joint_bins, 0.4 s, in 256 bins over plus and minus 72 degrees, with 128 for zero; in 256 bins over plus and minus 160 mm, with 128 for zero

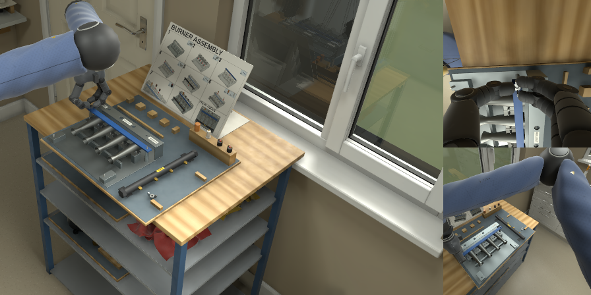R joints -13 110 1 107 -73 15 166, 565 -705 983, 0 1 -100, 59 -81 -1, 2, tips 0 -15 160, 15 7 159, -15 12 161. Torso joints 669. Base. Camera -1074 -880 2131, 77 -15 -62, -10 -99 12

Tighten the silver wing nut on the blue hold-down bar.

130 135 121 129 135 133 80 30 128 119 129 128 140 130 128 137 129 127 128 128 128
